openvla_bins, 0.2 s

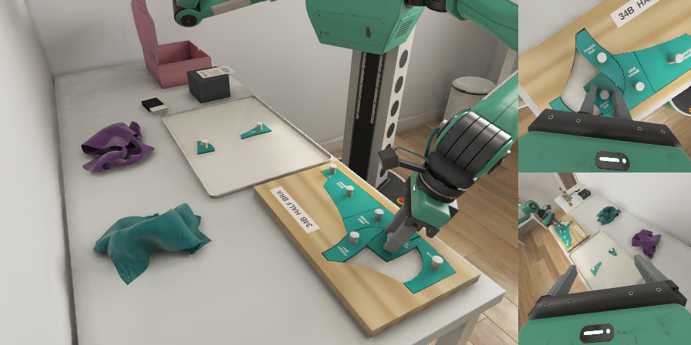R -128 -506 967, -1 96 -28, -99 3 14, 110. L 230 112 649, -31 72 62, 30 -54 78, 30. Base. Camera 501, -3 -83 -56

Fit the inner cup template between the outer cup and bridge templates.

128 128 128 128 128 128 255 128 120 123 128 128 128 71 128 128 128
